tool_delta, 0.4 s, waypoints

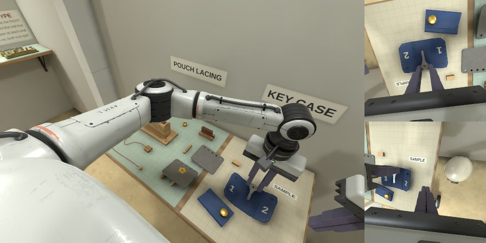R 320 440 126, -20 97 16, 76 26 -59, 0. L 227 481 247, -1 100 0, -78 -1 62, 23. Base. Camera 509, 0 67 75, 100 0 0

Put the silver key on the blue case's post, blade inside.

R500500500500500500505 L500500514501499500510 B500500500
